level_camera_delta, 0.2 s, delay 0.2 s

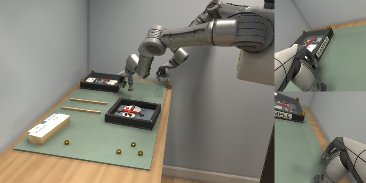R 204 594 1809, -10 99 -8, -63 0 77, 28, tips 15 20 122, 16 81 124, 7 47 80, -11 44 71. L -26 594 1621, 9 99 8, 63 1 -77, 28, tips 15 -20 122, 17 -81 123, 7 -47 80, -11 -43 71. Base. Camera 635, 2 35 94, 100 -6 0

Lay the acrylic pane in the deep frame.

R501529501t500500500i500500500m500500500r500500500 L501529501500500500501t500499500i500500500m500500500r500500500 B500500500
